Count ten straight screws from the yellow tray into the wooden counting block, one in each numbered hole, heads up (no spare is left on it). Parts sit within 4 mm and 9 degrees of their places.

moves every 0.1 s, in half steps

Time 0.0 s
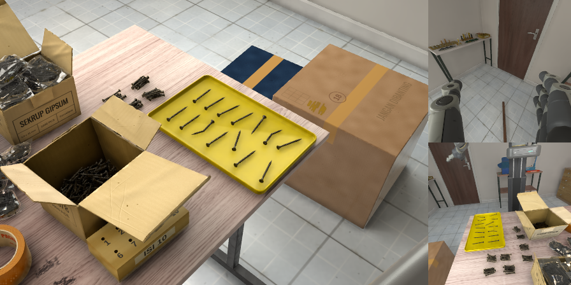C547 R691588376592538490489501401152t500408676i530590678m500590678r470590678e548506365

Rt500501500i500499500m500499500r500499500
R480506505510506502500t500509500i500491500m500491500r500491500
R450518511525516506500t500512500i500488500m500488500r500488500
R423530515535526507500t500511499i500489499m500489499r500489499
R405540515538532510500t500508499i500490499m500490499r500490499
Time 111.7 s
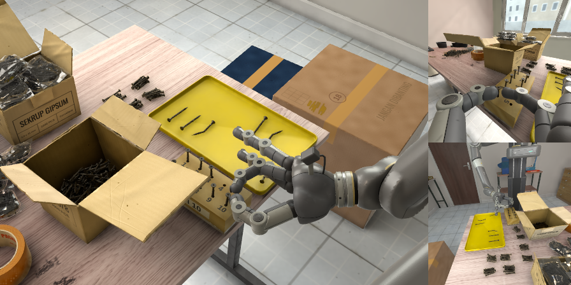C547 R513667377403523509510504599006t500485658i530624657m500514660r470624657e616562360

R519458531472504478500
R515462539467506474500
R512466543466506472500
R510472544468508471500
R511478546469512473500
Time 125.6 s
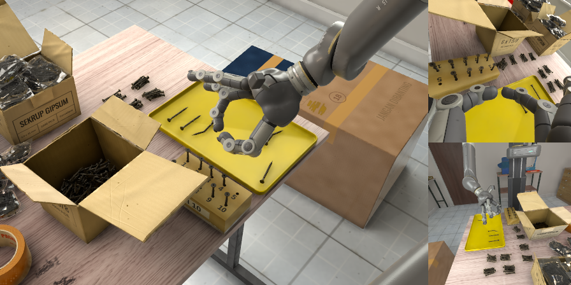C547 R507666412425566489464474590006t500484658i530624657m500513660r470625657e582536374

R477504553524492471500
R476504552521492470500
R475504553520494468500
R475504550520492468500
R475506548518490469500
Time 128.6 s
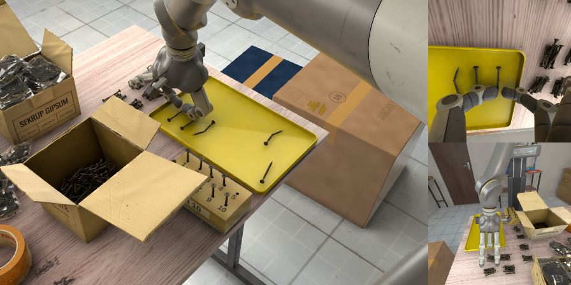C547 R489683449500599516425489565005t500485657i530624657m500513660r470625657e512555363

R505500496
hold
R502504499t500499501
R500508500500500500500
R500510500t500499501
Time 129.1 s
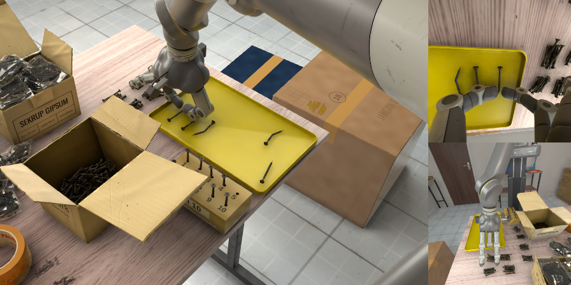C547 R489683448500599516425489565006t500485658i530624657m500513660r470625657e512554363

hold
hold
R501504497494498505500
R498500496486498512500
R498500501486498513500
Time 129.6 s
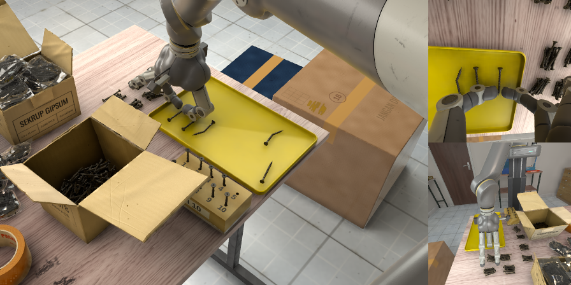C547 R489683448495599510424490565006t500484658i530624657m500513660r470625657e515556364

R497502504488498512500t500499501
R497504504
R497504504
R498506501
R500508500
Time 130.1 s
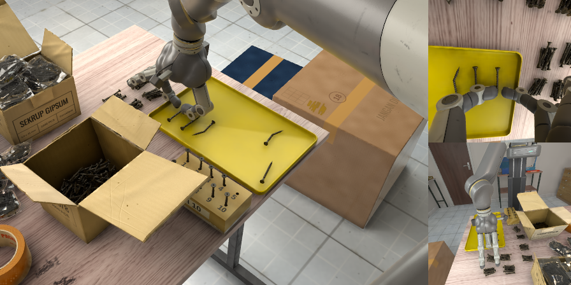C547 R488684449491599506424490564006t500484658i530624657m500513660r470625657e520560366

hold
Rt500499500
hold
hold
R502492499
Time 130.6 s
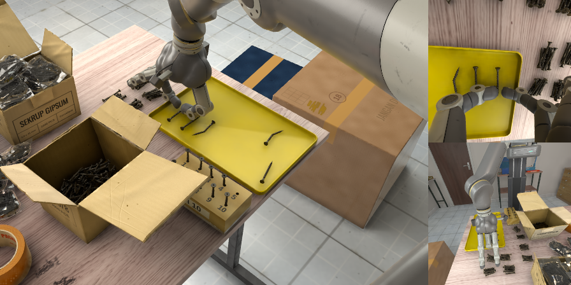C547 R488684448491599505424490564006t500485658i530624657m500513660r470625657e520561366

R505476496
R514460484500502500500
R529454468501504497500t500501500
R544464449500506496500e482402486
R557478434499506494500
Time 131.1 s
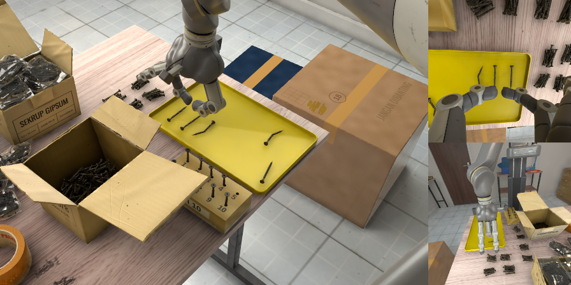C547 R496674440493600506426491567006t500484658i530624657m500513660r470625657e517541365

R564486426498506492500
R570490424498508492500
R570492421498508492500
R570494421498508492500
R570494421498508492500
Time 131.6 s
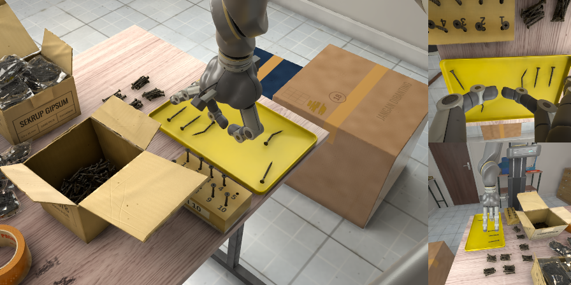C547 R515672418500600507431495572006t500485658i530624657m500513660r470625657e518520361

R570496421498508492500
R563502429498508492500
R554508438499506494500
R539520457500504496500
R524528472498502496500
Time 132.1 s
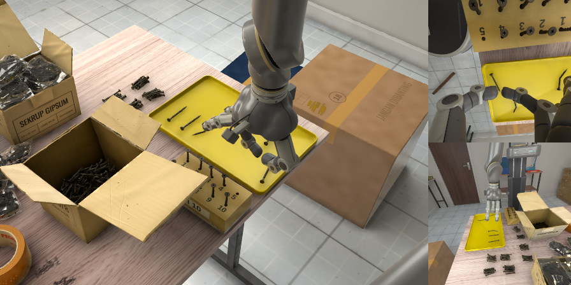C547 R529673403505600507435498576006t500485658i530624657m500513660r470625657e522513360

R511522486
R503508496
hold
R500500500
R499502498
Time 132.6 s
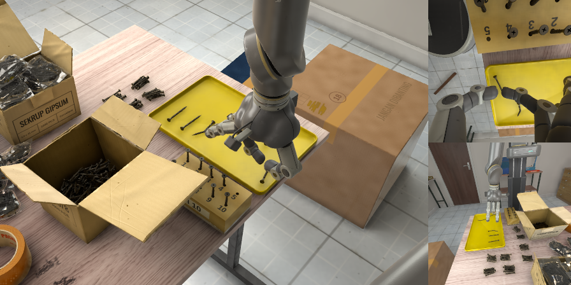C547 R530676401506600506435499576006t500485658i530624657m500513660r470625657e522515361

R492516493
R486534485
R488534488
R495520498
R496508506
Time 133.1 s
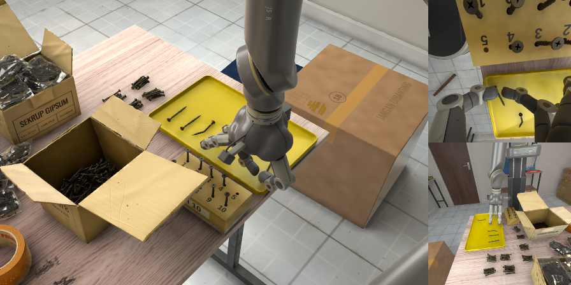C547 R528682399506600506435500576005t500485657i530624657m500513660r470625657e520520362

R494504514t500499501
R491504522503500501500
R491504527504500505500
R490504529507500505500
R489504532508500507500
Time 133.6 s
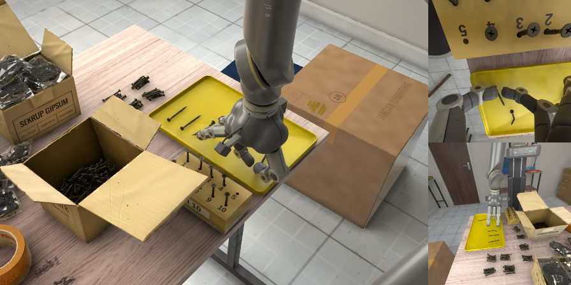C547 R525682405503599510435495576005t500485657i530624657m500513660r470625657e522521363

R485504532508500507500t500498502
R486504531
R492496520
R495486509501500502500t500498503
R507482501
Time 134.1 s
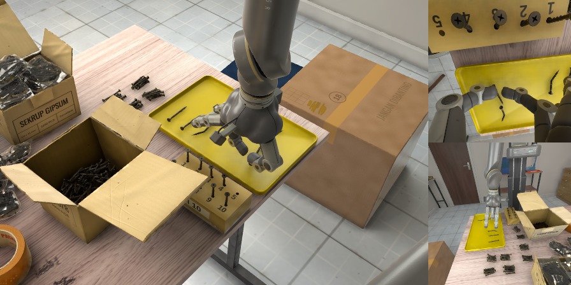C547 R523680410501599512435491576007t500483659i530624657m500513660r470625657e524521364

R519482497503504501500t500501500
R523484498t500501499
R523486498501504502500
R515490499
R506494499500502500500
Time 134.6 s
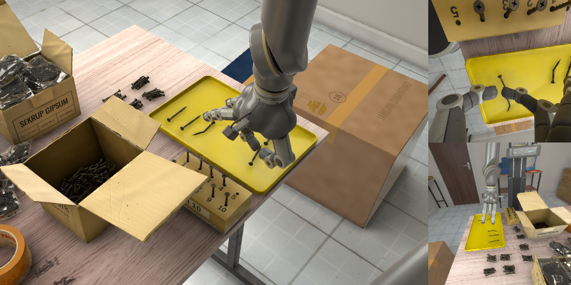C547 R528677410500599514438489578006t500484658i530624657m500513660r470625657e529516365

hold
hold
R499506503500488500500
R497510504499474503500
R497512504499470503500
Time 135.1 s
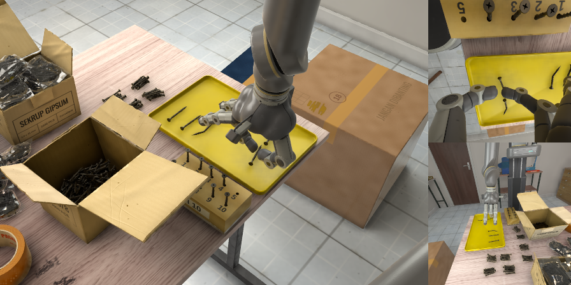C547 R527678410498599513429489569006t500484658i530624657m500513660r470625657e532517366

R497510504501470502500
R495510503501470502500
R495510503499472503500
R497510504499472503500
R496510502501472502500
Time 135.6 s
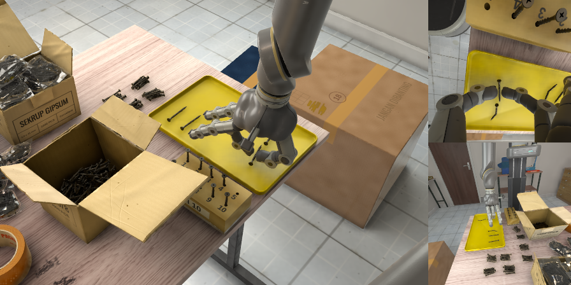C547 R526681411493599512412488546006t500484658i530624657m500513660r470625657e540519370

R496514497501484502500
R495518494
R497514495500500500500
R499508498
hold
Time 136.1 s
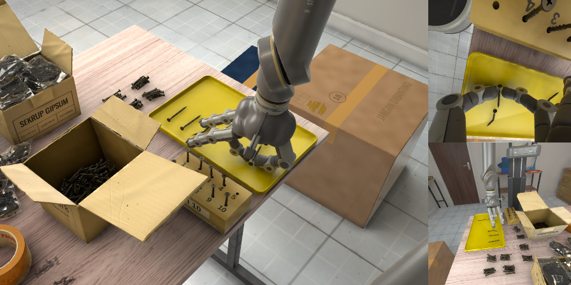C547 R526684410492599512410488542005t500485657i530624657m500513660r470625657e541522371

R500504500
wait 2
Rt500504501m500495500
hold
Rm500495500
Rt500503501m500496500
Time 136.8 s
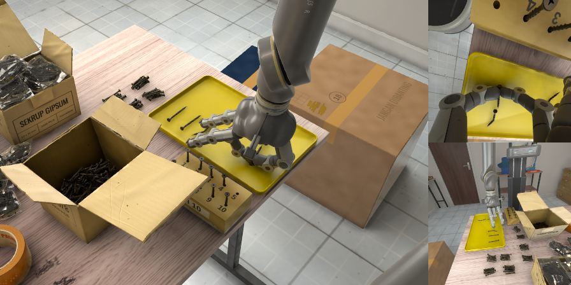C547 R526684410492599512410488542000t500488657i530624657m500510660r470625657e541522371

Rt500499500m500498499
Rt500500499i500496503m500496497r500498502
R497500499t500501498i500493506m500494496r500493506
R499494498i500492506m500495497r500491508
R502486504t500503499i500492506r500491507
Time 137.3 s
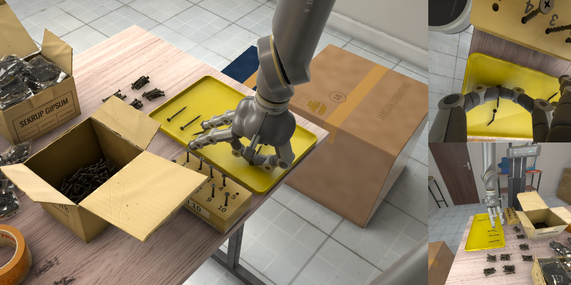C547 R525684410492599512410488542000t500487657i530619661m500508659r470620662e541522371

R504478509i500492506r500492506
R507472514i500492505r500492505
R510464520i500492505
R509468518i500492505e503478492
R504484509i500493504r500503498e497488495
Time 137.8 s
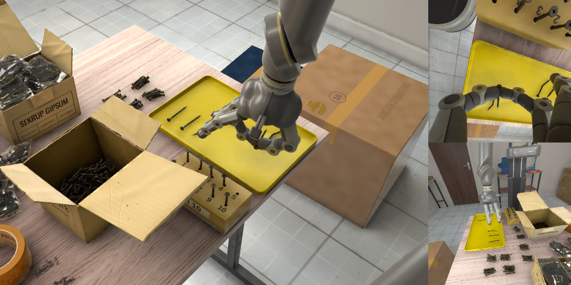C547 R527676414492599512410487542000t500488657i530607669m500508659r470604673e543516369

Rt500503498i500493504e497498499
Ri500493504
hold
R502490499498504505500i500494503m500496498
R503472496494510519500
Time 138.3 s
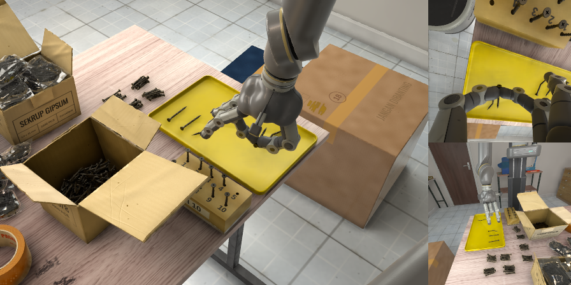C547 R527674414489599511412485545000t500488657i530597675m500508659r470605672e544515369

R504464494491514527500
R501466488490516529500
R496470482487516529500
R493474477485516529500
R493478477484516530500
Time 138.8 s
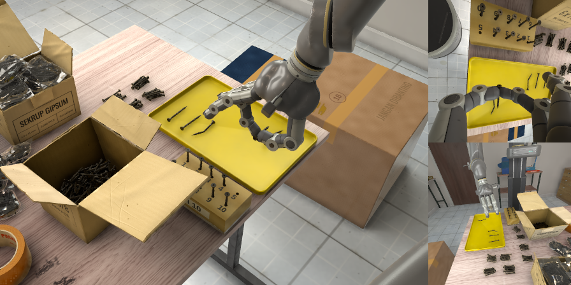C547 R526665409464593504426469560000t500488657i530596675m500508659r470605672e573512369

R495480476484516530500
R492480475484516530500
R491482473483516528500e577528489
R493484472481514529500e568530489
R492484475481514529500e565534488
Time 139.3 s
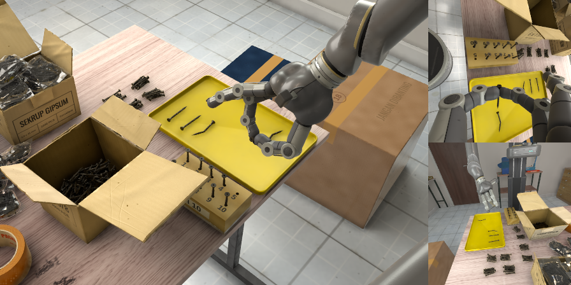C547 R523660402441581497445463575000t500488657i530596675m500508659r470605672e595518366

R492486475480512528500e558534487
R491486473477512527500e552538488
R492486475477512527500e546538489
R492488475477510527500e540542491
R491490473477508527500
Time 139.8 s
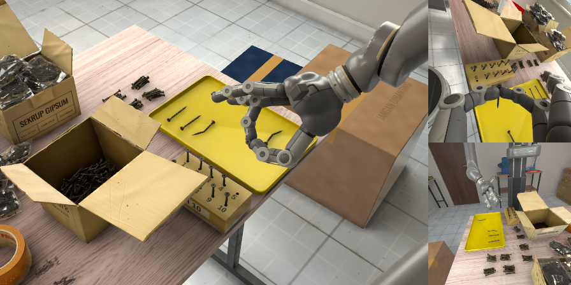C547 R520656395422562490463468587000t500488657i530596675m500508659r470605672e608528363

R491490473475508526500
R492490475475508526500
R491494473475506526500
R491496473474506524500
R489498474474504524500
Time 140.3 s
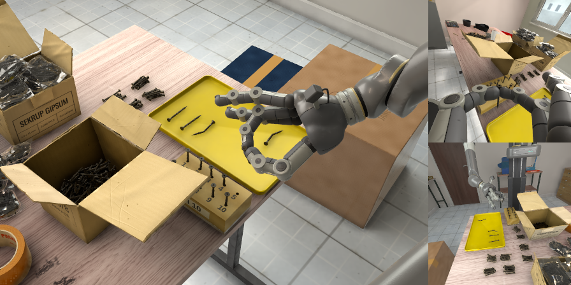C547 R518653387409538483475483595000t500488657i530596675m500508659r470605672e615541361

R490502476474504524500
R489508474473502522500
R491516478478502519500t500504497i500499501m500497499r500503498
R495526485485500514500
R498524492490500507500
